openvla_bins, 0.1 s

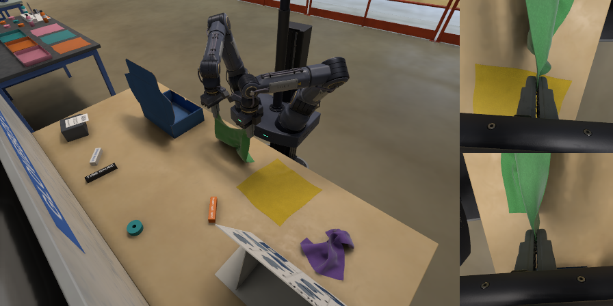R -62 -175 1179, 7 70 71, -70 55 -46, 2. L 84 -78 1068, 8 70 71, 70 -54 46, 2. Base. Camera 1675, -6 -71 -70

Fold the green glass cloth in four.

124 134 128 129 129 127 12 124 135 129 129 129 127 0 128 128 128
